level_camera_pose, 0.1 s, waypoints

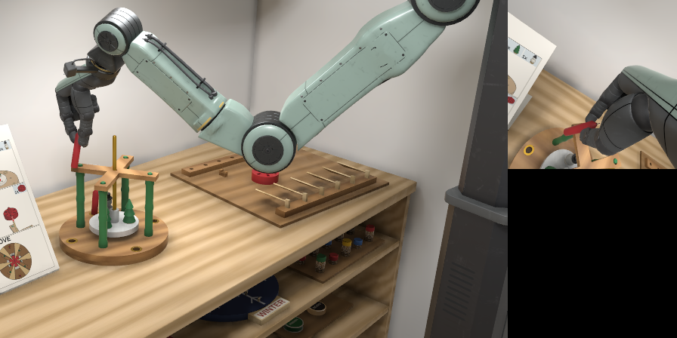R -321 491 1376, 3 100 1, -71 2 71, 2, tips 20 41 148, 22 69 150, 8 54 76, -14 51 68. Base. Camera 726, 3 36 93, 100 -7 0
R420623594503600501429502571002t500500500i500500500m500500500r500500500 B500500500

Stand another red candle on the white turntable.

R417656582510597520421495562000t501510497i501491497m500499500r500499501
